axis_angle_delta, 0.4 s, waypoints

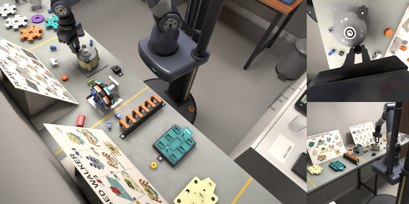R 463 -161 961, 0 0 -100, 85 52 0, 22. Base. Camera 627 627 1669, -35 -41 -84, -81 58 6

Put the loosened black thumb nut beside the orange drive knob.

position: 0.0 0.0 0.2; rotation: 0.00 0.00 1.00 14.9; gripper: 0.0
base: 0.0 0.0 0.0
